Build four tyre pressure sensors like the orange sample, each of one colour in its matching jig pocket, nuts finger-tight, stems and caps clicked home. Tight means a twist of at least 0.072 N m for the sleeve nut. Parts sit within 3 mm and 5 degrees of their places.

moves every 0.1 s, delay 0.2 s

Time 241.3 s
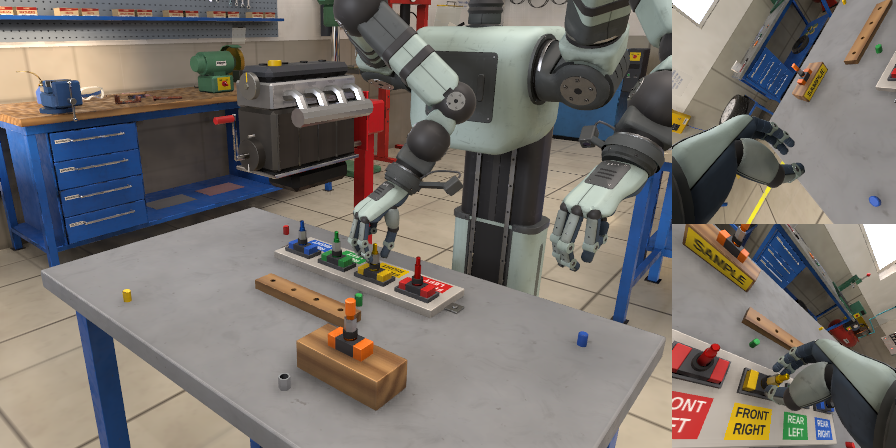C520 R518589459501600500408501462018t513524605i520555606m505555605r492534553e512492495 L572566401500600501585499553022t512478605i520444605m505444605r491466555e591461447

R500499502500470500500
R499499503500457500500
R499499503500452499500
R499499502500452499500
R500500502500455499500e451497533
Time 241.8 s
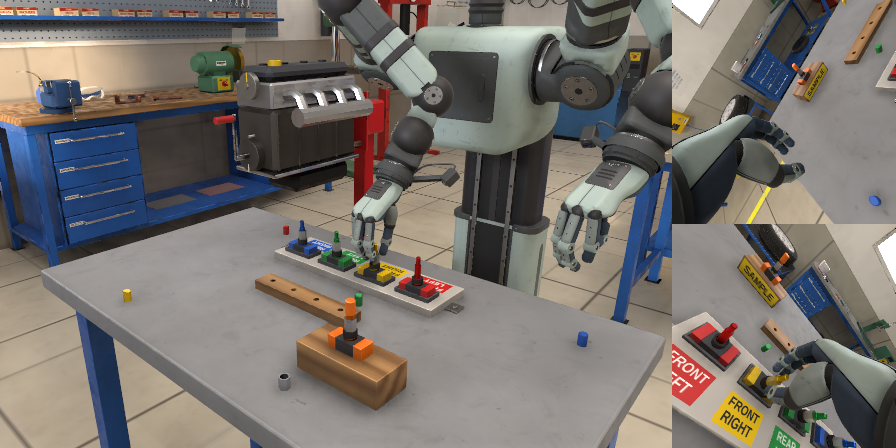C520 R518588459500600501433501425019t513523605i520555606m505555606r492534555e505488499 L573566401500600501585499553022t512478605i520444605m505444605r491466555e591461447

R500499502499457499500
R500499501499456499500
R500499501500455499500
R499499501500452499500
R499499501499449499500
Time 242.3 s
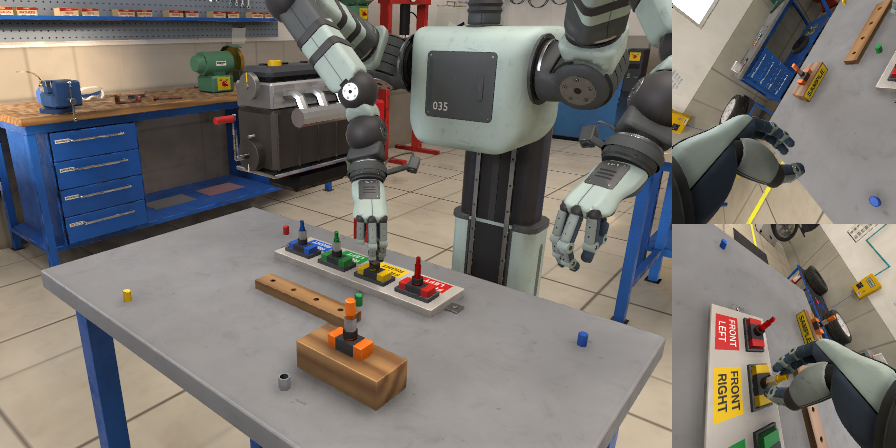C520 R517588460500600501515501401019t513523605i520555606m505555606r492534555e478488518 L572566401500600501584499553022t512478605i520444605m505444605r491466555e591461447

R499500501499447499500
R500500501500447499500
R500499500500446500500
R500499500500447500500
R500500501500447499500
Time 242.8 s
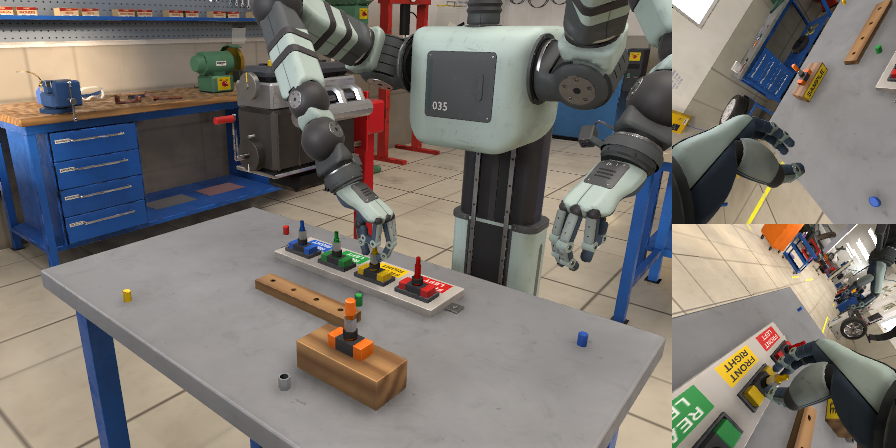C520 R517588460500600500588500453019t513523605i520555606m505555606r492534555e477491518 L572566401500600501584499553022t512478605i520444605m505444605r491466555e591461447

R500500501500447499500
R500499501500450500500
R501499501500456500500
R501499502501471500500
R500499502501487500500
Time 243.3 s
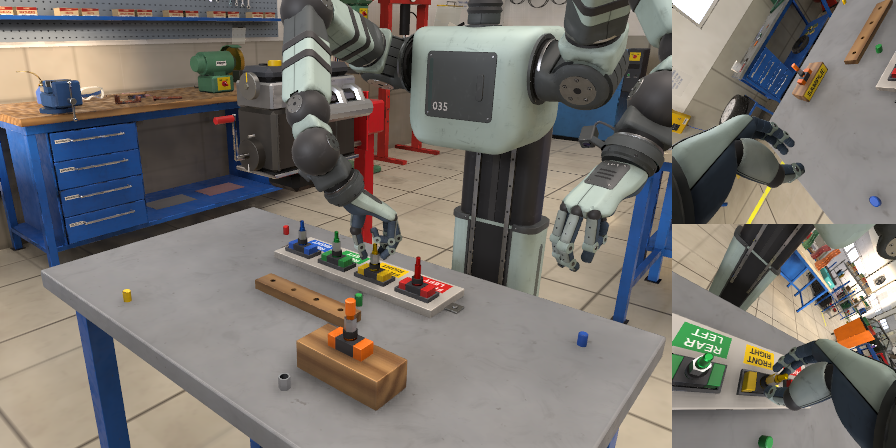C520 R517588459501600500592499540019t513523605i520555606m505555606r492534555e493494502 L572566401500600501584499553022t512478605i520444605m505444605r491466555e591461447

hold
hold
hold
hold
R501500501499501500500t500504500i500496500m500496500
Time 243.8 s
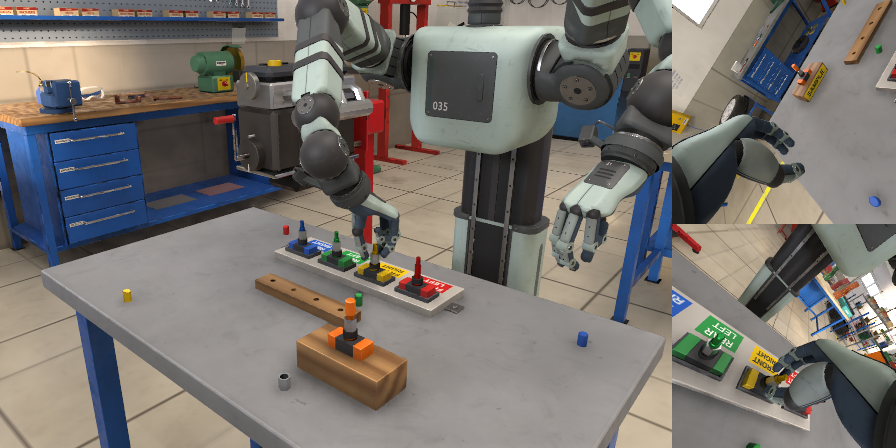C520 R516588459501600501587499550019t513523605i520555606m505555606r492534555e496495500 L572566401500600501585499553022t512478605i520444605m505444605r491466555e591461447

R501500502498502500500t500506500i500494500m500494500
hold
R500499502t500504499i499497499m500498499
Rt500508497i499496498m500496498r500500499
R500500501500501501500t501512496i499494498m500495497r500500497
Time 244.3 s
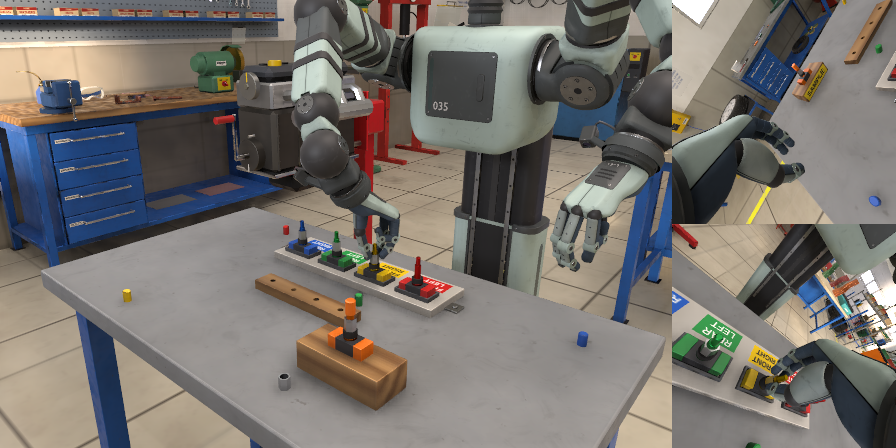C520 R517589459501600499587499548009t513528605i520550606m505551606r492534555e495495501 L572566401500600501584499553022t512478605i520444605m505444605r491466555e591461447

R500501501500507501500m500494498
R500502502500517500500t501509497
R500501503500533499500t501509497r500500498e470500520
R500501503500547499500r500500498
R500501503500554500500m500496498r500500498
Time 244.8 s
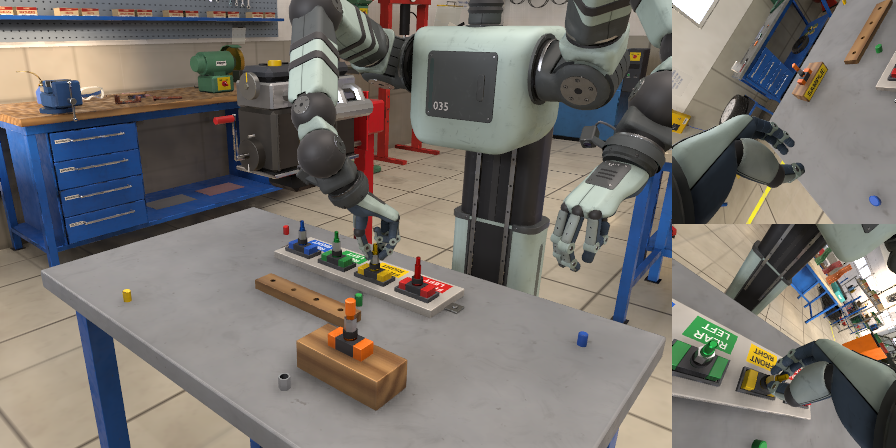C520 R517589459500600500597500526006t512530604i521548605m505549605r492534552e489494505 L573566401500600501585499553022t512478605i520444605m505444605r491466555e591461447

R501501503500556500500e466499535
R501501502500556500500r500500498
R501501502500556500500
R501501502500556500500
R501502502500556500500t502509497r500501499
